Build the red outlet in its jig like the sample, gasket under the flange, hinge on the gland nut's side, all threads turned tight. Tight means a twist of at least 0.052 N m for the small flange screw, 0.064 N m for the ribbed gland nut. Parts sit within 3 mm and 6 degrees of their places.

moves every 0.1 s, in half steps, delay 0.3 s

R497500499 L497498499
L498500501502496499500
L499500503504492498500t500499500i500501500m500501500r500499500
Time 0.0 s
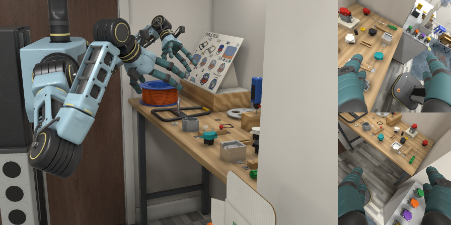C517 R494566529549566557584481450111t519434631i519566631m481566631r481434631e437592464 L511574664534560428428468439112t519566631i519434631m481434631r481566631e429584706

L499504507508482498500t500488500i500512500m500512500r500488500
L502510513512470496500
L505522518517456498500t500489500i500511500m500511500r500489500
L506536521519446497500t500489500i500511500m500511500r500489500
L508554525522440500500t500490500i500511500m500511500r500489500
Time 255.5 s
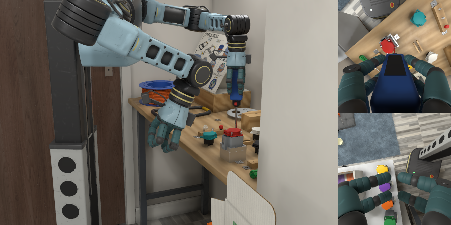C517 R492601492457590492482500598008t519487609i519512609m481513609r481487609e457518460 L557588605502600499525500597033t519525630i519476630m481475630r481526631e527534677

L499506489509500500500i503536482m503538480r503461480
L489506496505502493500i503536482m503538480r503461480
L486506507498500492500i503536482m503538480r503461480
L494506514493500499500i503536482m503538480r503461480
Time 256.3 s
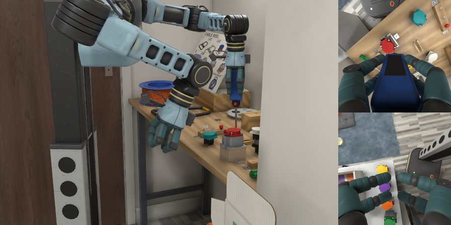C517 R491601492457590492482500598008t519487609i519512609m481513609r481487609e457518460 L557588606502600498525501597033t519525630i519476630m481475630r481526631e527534678

L487506493505500493500i503536482m503538480r503461480
L488506506496500493500i503536482m503538480r503461480
L495506516492500497500i503536482m503538480r503461480
L500506513494500501500i503536482m503538480r503461480
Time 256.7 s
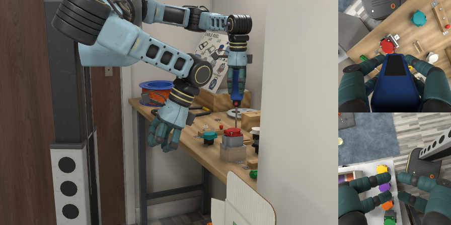C517 R492601492457590492482500598008t519487609i519512609m481513609r481487609e457518460 L558588606499600498525502597033t519525630i519476630m481475630r481526631e527534676

L503506505500500504500i503536482m503538480r503461480
L504506498i503536482m503538480r503461479
Li503536482m503538480r503461479
L499506498i503536482m503538480r503461479
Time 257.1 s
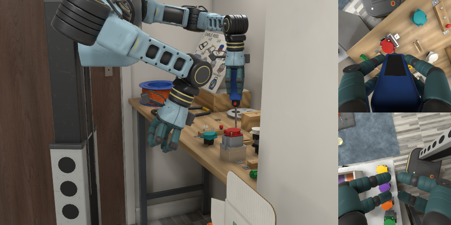C517 R491601492457590492482500598008t519487609i519512609m481513609r481487609e457518460 L557588607502600497525503597033t519525630i519476630m481475630r481526631e526534679

Li503536482m503538480r503461480
Li503536482m503538480r503461480
Li503536482m503538480r503461480
Li503536482m503538480r503461480
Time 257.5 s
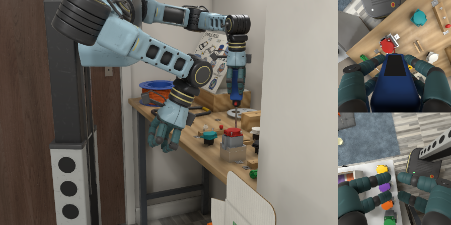C517 R492601492457590492482500598008t519487609i519512609m481513609r481487609e457518460 L558588606501600498525502597033t519525630i519476630m481475630r481526631e527534677

Li503536482m503538480r503461480
Li503536482m503538480r503461480
Li503536482m503538480r503461480
Li503536482m503538480r503461480
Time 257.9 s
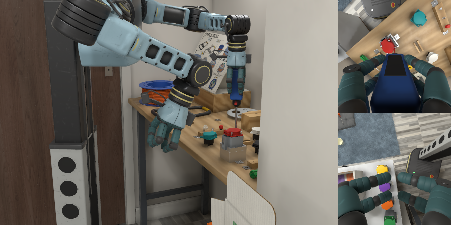C517 R491601492457590492482500598008t519487609i519512609m481513609r481487609e457518460 L558588606501600498525502597033t519525630i519476630m481475630r481526631e527534677

Li503536482m503538480r503461480
Li503536482m503538480r503461480
Li503536482m503538481r503461480
Li503536482m503538481r503461480
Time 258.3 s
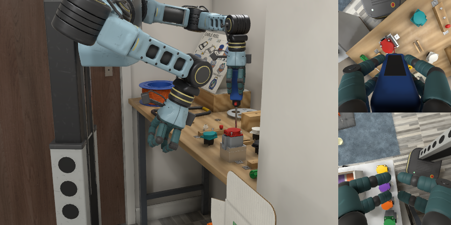C517 R492601492457590492482500598008t519487609i519512609m481513609r481487609e457518460 L558588606501600498525502597033t519525630i519476630m481475630r481526631e527534677

Li504536482m503538481r503461480
Li504536482m503538480r503461480
Li504536482m503538481r503461480
Li504536482m503538481r503461480
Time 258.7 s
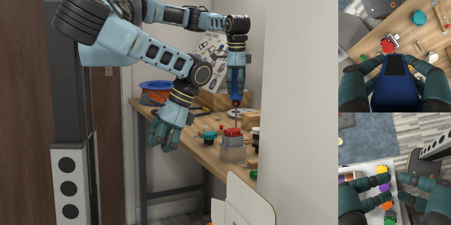C517 R492601492457590492482500598008t519487609i519512609m481513609r481487609e457518460 L558588606501600498525502597033t519525630i519476630m481475630r481526631e527534677

Li504536482m503538481r503461480
Li504536482m503538481r503461480
Li504536482m503538481r503461480
Li504536482m503538481r503461480
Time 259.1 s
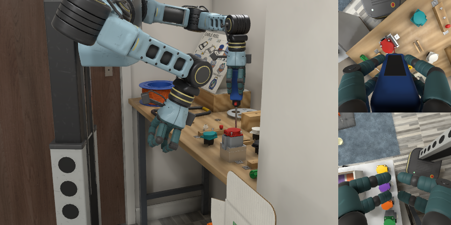C517 R492601492457590492482500598008t519487609i519512609m481513609r481487609e457518460 L558588606501600498525502597033t519525630i519476630m481475630r481526631e527534677

Li504536482m503538481r503461480
Li504536482m503538481r503461480
Li504536482m503538481r504461480
Li504536482m503538481r504461480
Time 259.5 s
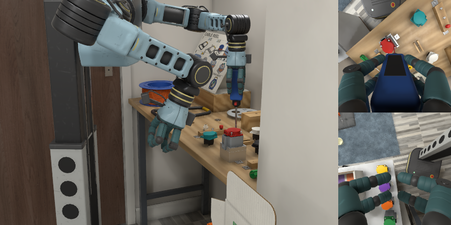C517 R492601492457590492482500598008t519487609i519512609m481513609r481487609e457518460 L558588606501600498525502597033t519525630i519476630m481475630r481526631e527534677

Li504536482m503538481r504461480
Li504536482m504538481r504461480
Li504536482m504538481r504461480
L497502504i504536482m504538481r504461480
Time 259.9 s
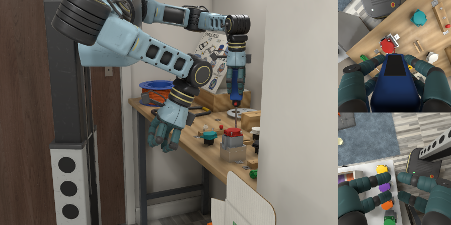C517 R492601492457590492482500598008t519487609i519512609m481513609r481487609e457518460 L558588606501600498525502597033t519525630i519476630m481475630r481526631e527534677

L497500504i504536482m504538481r504461480
L497498504i504536482m504538481r504461480
L497496504i504536482m504538481r504461480
L497490504i504536482m504538481r504461480
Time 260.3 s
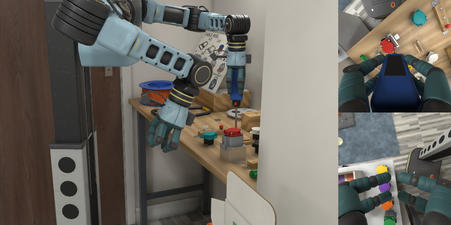C517 R492601492457590492482500598008t519487609i519512609m481513609r481487609e457518460 L558588606501600498525502597033t519525630i519476630m481475630r481526631e527534677

L497486504i504536482m504538481r504461480
L496478502i504536482m504538481r504461480
L496474502i504536482m504538481r504461480
L495476498i504536482m504538481r504461480
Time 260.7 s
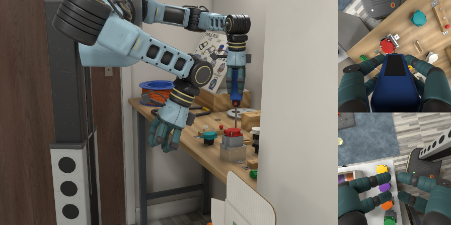C517 R492601492457590492482500598008t519487609i519512609m481513609r481487609e457518460 L558588606500600498525502597033t519525630i519476630m481475630r481526631e527534678

L495484494i504536482m504538481r504461480
L493492490i504536482m504538481r504461480
L492498488i504536482m504538481r504461480
L494500492i504536482m504538481r504461480
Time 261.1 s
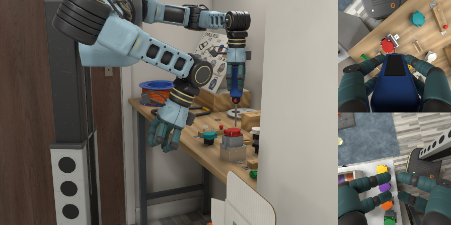C517 R492601492457590492482500598008t519487609i519512609m481513609r481487609e457518460 L558585606500600498525502597033t519525630i519476630m481475630r481526631e527533678

Li504536482m504538481r504461480
Li504536482m504538481r504461480
Li504536482m504538481r504461480
Li504536482m504538481r504461480
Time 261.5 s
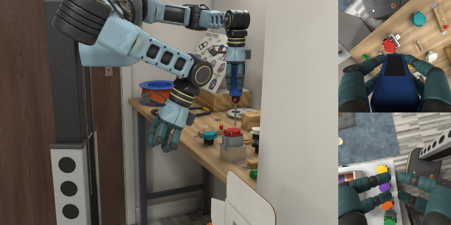C517 R492601492457590492482500598008t519487609i519512609m481513609r481487609e457518460 L557585604500600498525502597033t519525630i519476630m481475630r481526631e528533676

Li504536482m504538481r504461480
Li504536482m504538481r504461480
L500498504503500501500i504536482m504538481r504461480
L505498506i504536482m504538481r504461480
L506504508504500503500i504536482m504538481r504461480
L506512508i504536482m504538481r504461480
L503516505503500501500i504536482m504538481r504461480
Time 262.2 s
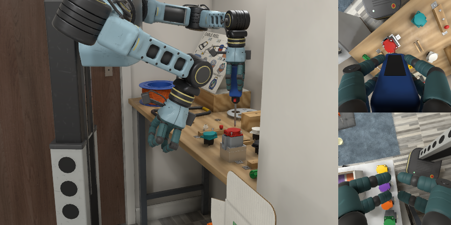C517 R492601492457590492482500598008t519487609i519512609m481513609r481487609e457518460 L557585604500600499525501597033t519525630i519476630m481475630r481526631e528533676

L502514504i504536482m504538481r504461480
L499508503i504536482m504538481r504461480
Li504536482m504538481r504461480
Li504536482m504538481r504461480
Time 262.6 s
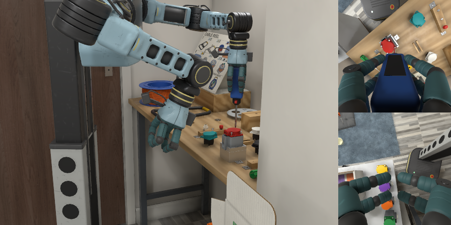C517 R492601492457590492482500598008t519487609i519512609m481513609r481487609e457518460 L558587605499600500525500597033t519525630i519476630m481475630r481526631e528533675

Li504536482m504538481r504461480
Li504536482m504538481r504461480
Li504536482m504538481r504461480
Li504536482m504538481r504461480
L498498501i504536482m504538481r504461480
L498500501i504536482m504538481r504461480
L498504501i504536482m504538481r504461480
L498508501i504536482m504538481r504461480
L502506504499500503500i504536482m504538481r504461480
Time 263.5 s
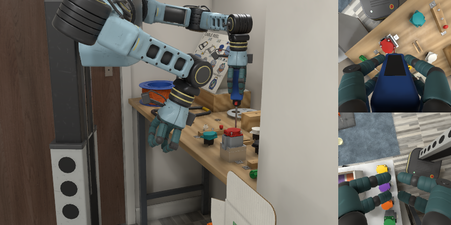C517 R492601492457590492482500598008t519487609i519512609m481513609r481487609e457518460 L558588605499600501525500597033t519525630i519476630m481475630r481526631e528534675

L504506504498500505500i504536482m504538481r504461480
L503506501500500504500i504536482m504538481r504461480
L497506495506500499500i504536482m504538481r504461480
L490506498504502494500i504536482m504538481r504461480
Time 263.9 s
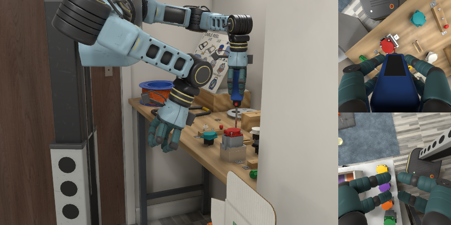C517 R492601492457590492482500598008t519487609i519512609m481513609r481487609e457518460 L558588605499600501525500597033t519525630i519476630m481475630r481526631e528534675

L487506505500502491500i504536482m504538481r504461480
L490506512493500495500i504536482m504538481r504461480e489500523
L503506514490500503500i504536482m504538481r504461480e492496520
L509506509495500507500i504536482m504538481r504461480e500500500
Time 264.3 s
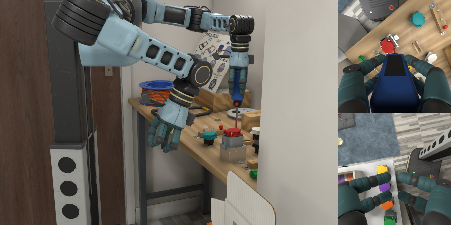C517 R492601492457590492482500598008t519487609i519512609m481513609r481487609e457518460 L559588605498600502525499597033t519525630i519476630m481475630r481526631e529534673

L511506495505500509500i504536482m504538481r504461480e511500477
L501506488508500503500i504536482m504538481r504461480e512500474
L487506488506500495500i504536482m504538481r504461480
L482506500498500492500i504536482m504538481r504461480
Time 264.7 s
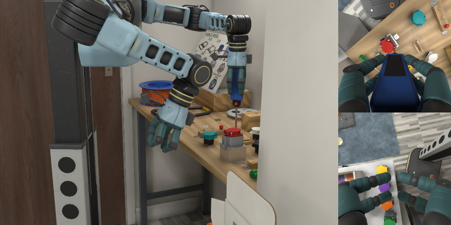C517 R491601492457590492482500598008t519487609i519512609m481513609r481487609e457518460 L558588606500600499525501597033t519525630i519476630m481475630r481526631e528533676

L487504513491500496500i504536482m504538481r504461480
L497506517492500502500i504536482m504538481r504461480
L510506511496500509500i504536482m504538481r504461480
L508506498504500507500i504536482m504538481r504461480
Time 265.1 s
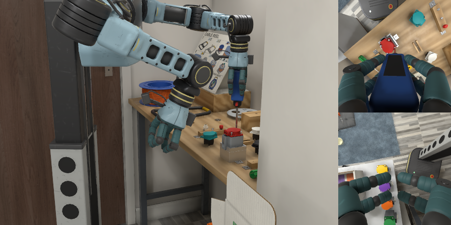C517 R492601492457590492482500598008t519487609i519512609m481513609r481487609e457518460 L558588604500600502525498597033t519525630i519476630m481475630r481526631e529533674

L500506491508500503500i504536482m504538481r504461480
L490506494506500495500i504536482m504538481r504461480
L487506505498500492500i504536482m504538481r504461480
L493506513494500496500i504536482m504538481r504461480
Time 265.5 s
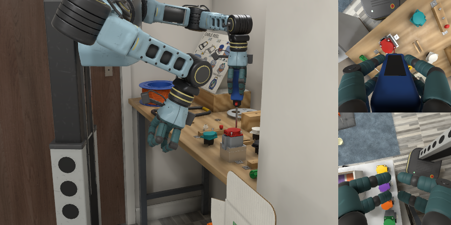C517 R491601492457590492482500598008t519487609i519512609m481513609r481487609e457518460 L559588606499600499525501597033t519525630i519476630m481475630r481526631e528533675

L504506516491500505500i504536482m504538481r504461480
L507506510495500507500i504536482m504538481r504461480
L502506499500500504500i504536482m504538481r504461480
L497506495504500500500i504536482m504538481r504461480
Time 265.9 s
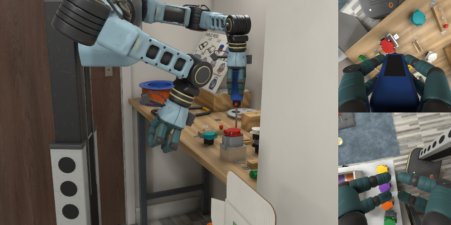C517 R491601492457590492482500598008t519487609i519512609m481513609r481487609e457518460 L558588605501600501525499597033t519525630i519476630m481475630r481526631e528533676

Li504536482m504538481r504461480
Li504536482m504538481r504461480
Li504536482m504538481r504461480
Li504536482m504538481r504461480
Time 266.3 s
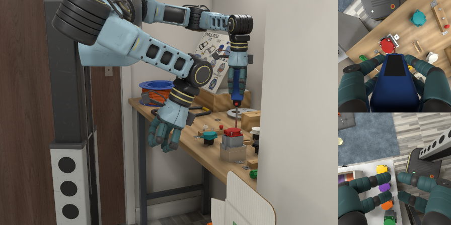C517 R492601492457590492482500598008t519487609i519512609m481513609r481487609e457518460 L559588606499600499525501597033t519525630i519476630m481475630r481526631e528533676

Li504536482m504538481r504461480
Li504536482m504538481r504461479
Li504536482m504538481r504461479
L498506505496500502500i504536482m504538481r504461480
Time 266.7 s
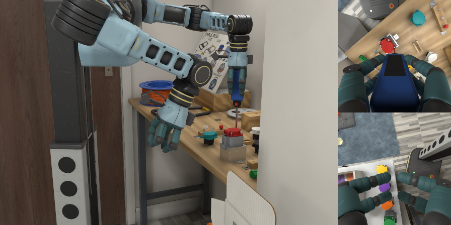C517 R491601492457590492482500598008t519487609i519512609m481513609r481487609e457518460 L558588605500600501525499597033t519525630i519476630m481475630r481526631e528533675

L499506507496500504500i504536482m504538481r504461480
L499506503498500505500i504536482m504538481r504461480
L501506493504500504500i504536482m504538481r504461480
L495506491506502499500i504536482m504538481r504461480
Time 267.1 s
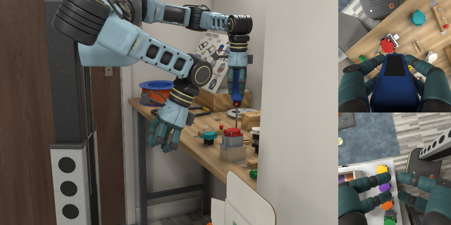C517 R492601492457590492482500598008t519487609i519512609m481513609r481487609e457518460 L558588605500600501525500597033t519525630i519476630m481475630r481526631e528533675

L488506495505500493500i504536482m504538481r504461480
L487506505498500492500i504536482m504538481r504461480
L494506514491500496500i504536482m504538481r504461480
L504506516491500505500i504536482m504538481r504461480
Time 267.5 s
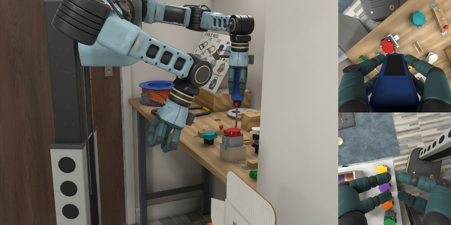C517 R492601492457590492482500598008t519487609i519512609m481513609r481487609e457518460 L559588605498600501525499597033t519525630i519476630m481475630r481526631e529533674

L511506508498500510500i504536482m504538481r504461480
L505506497504500507500i504536482m504538481r504461479
L495506489509500500500i504536482m504538481r504461479
L486506494504500494500i504536482m504538481r504461479
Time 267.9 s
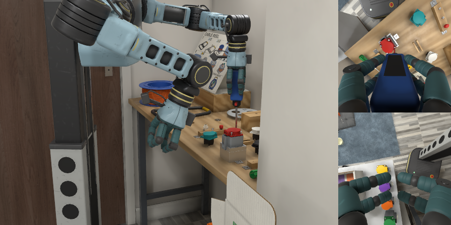C517 R491601492457590492482500598008t519487609i519512609m481513609r481487609e457518460 L558588605501600500525500597033t519525630i519476630m481475630r481526631e528533676

L482506505496500493500i504536482m504538481r504461480
L490506512492500497500i504536482m504538481r504461480
L505506513492500506500i504536482m504538481r504461480
L511506504497500508500i504536482m504538481r504461480
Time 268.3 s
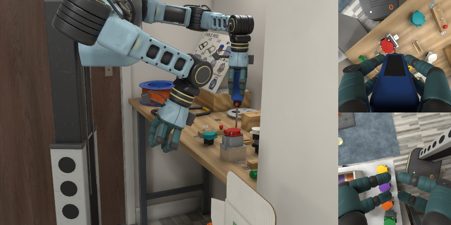C517 R492601492457590492482500598008t519487609i519512609m481513609r481487609e457518460 L558588604499600502525498597033t519525630i519476630m481475630r481526631e529533674

L508506494505500506500i504536482m504538481r504461480
L497506490509500500500i504536482m504538481r504461480
L487506496505502493500i504536482m504538481r504461480
L486506503499502494500i504536482m504538481r504461480
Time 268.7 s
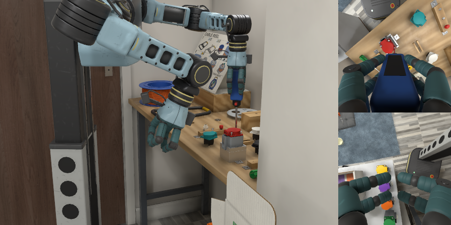C517 R491601492457590492482500598008t519487609i519512609m481513609r481487609e457518460 L558588606500600499525501597033t519525630i519476630m481475630r481526631e528533676

L493506508495500498500i504536482m504538481r504461480
L499504507495500503500i504536482m504538481r504461480
Li504536482m504538481r504461480
Li504536482m504538481r504461480
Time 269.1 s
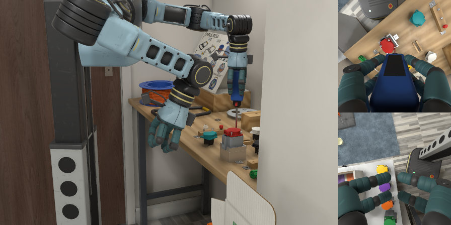C517 R492601492457590492482500598008t519487609i519512609m481513609r481487609e457518460 L558588604500600503525498597033t519525630i519476630m481475630r481526631e529533674

Li504536482m504538481r504461480
Li504536482m504538481r504461480
L497506504i504536482m504538481r504461480
Li504536482m504538481r504461480
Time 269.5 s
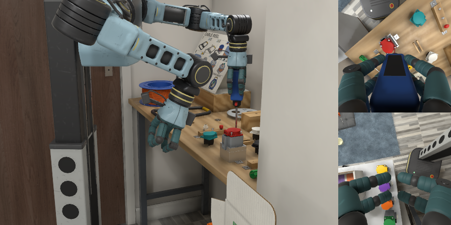C517 R492601492457590492482500598008t519487609i519512609m481513609r481487609e457518460 L558588605500600500525500597033t519525630i519476630m481475630r481526631e528533675

Li504536482m504538481r504461480
L495506503500500500500i504536482m504538482r504461480
L489506501500500496500i504536482m504538482r504461480
L491506505498500496500i504536482m504538481r504461480
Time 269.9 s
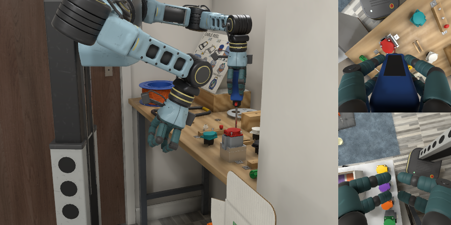C517 R492601492457590492482500598008t519487609i519512609m481513609r481487609e457518460 L558588605500600500525500597033t519525630i519476630m481475630r481526631e528533675

L499506512494500501500i504536482m504538481r504461480
L507506510496500506500i504536482m504538481r504461480
L513502498500500509500i504536482m504538481r504461480
L504502491507500505500i504536482m504538481r504461480
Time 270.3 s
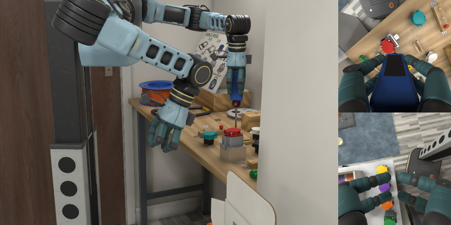C517 R492601492457590492482500598008t519487609i519512609m481513609r481487609e457518460 L557588605501600501525499597033t519525630i519476630m481475630r481526631e528533676

L492502488508500498500i504536482m504538481r504461480
L486502498503502492500i504536482m504538481r504461480
L485502510496502493500i504536482m504537482r504460480
L495502516493504499500i504536482m504537482r504460480
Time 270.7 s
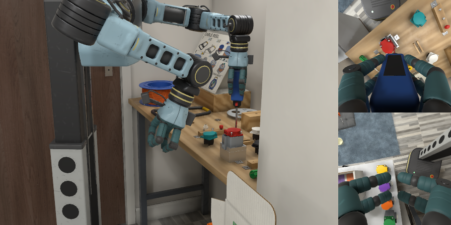C517 R492601492457590492482500598008t519487609i519512609m481513609r481487609e457518460 L559589605498600500525501597033t519524630i519476630m481475630r481526631e528533675

L506502512495504507500t498478492i504536482m504537481r504460480
L509502500500504509500i504536482m504537481r504460480
L505502488506504504500i504536481m504537481r504460480
L495502487507504496500i504536481m504537481r504460480
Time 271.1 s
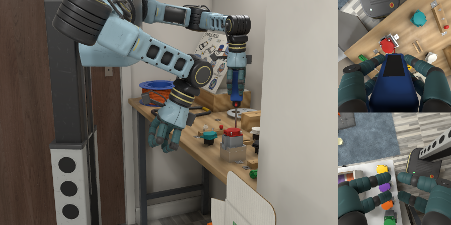C517 R492601492457590492482500598008t519487609i519512609m481513609r481487609e457518460 L558589605501600500524499597032t519524630i519476630m481475630r481526631e528533676

L485502496502504490500i504536482m504537481r504460480
L484502508495504494500i504536482m504537481r504460480
L493502517491504500500i504536481m504537481r504460479
L503502514494502505500i504536481m504538481r504460479
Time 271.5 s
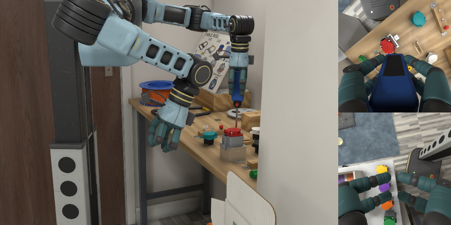C517 R492601492457590492482500598008t519487609i519512609m481513609r481487609e457518460 L559589605498600501524500597032t518524630i519476630m481475630r481526631e529533674

L508502503502504508500i504536481m504537481r504460479e507494487
L504502496506504504500i504536481m504537481r504460479
L495502491507504496500i504536481m504537481r504460479
L490502498501502493500i504536482m504537481r504460480
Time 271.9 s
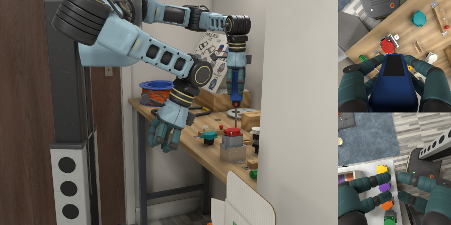C517 R492601492457590492482500598008t519487609i519512609m481513609r481487609e457518460 L558589606500600499524501597032t518524630i519476630m481475630r481526631e527533676

L491502509495502494500i504536482m504537481r504460480
L499502512493502499500i504536481m504537481r504460479
L508502507495504507500i504536481m504538481r504460479
L507502496502504508500i504536481m504538481r504460479
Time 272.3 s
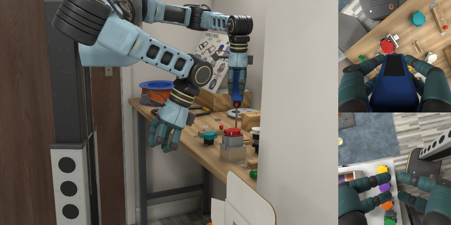C517 R492601492457590492482500598008t519487609i519512609m481513609r481487609e457518460 L558589604500600502524498597032t518524630i519476630m481475630r481526631e529532674

L503502487508504503500i504536481m504538481r504460479
L495502489i504536481m504537481r504460479
L493502499501502497500i504536482m504537481r504460480
L492502506496502497500i504536482m504537481r504460480
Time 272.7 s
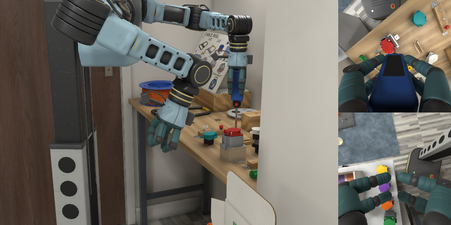C517 R491601492457590492482500598008t519487609i519512609m481513609r481487609e457518460 L559589605498600499524501597032t518524630i519476630m481475630r481526631e528533675

Li504536482m504537481r504460480
L496502506i504536481m504537481r504460479
Li504536481m504538481r504460479
Li504536482m504538482r504460480
